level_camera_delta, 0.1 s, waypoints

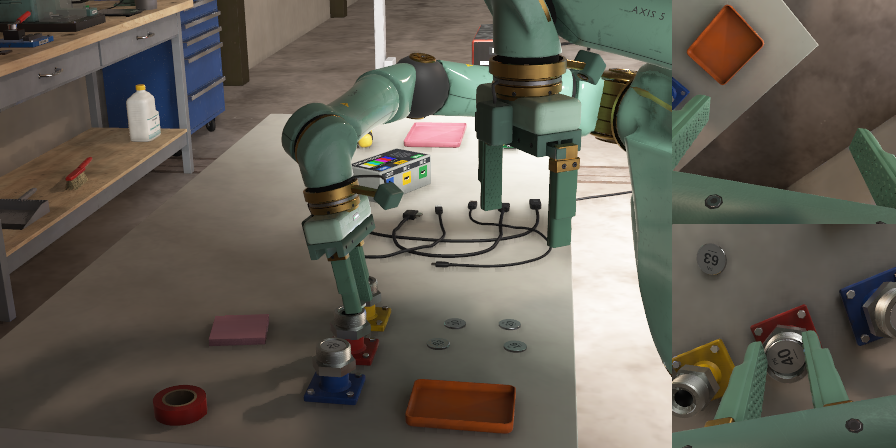R 8 501 1140, 19 98 -9, -37 -1 -93, 29. L 169 309 890, 0 100 0, 37 0 -93, 110. Camera 582, -1 33 94, 100 4 0

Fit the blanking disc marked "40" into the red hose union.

R493506503500500500495 L500500500
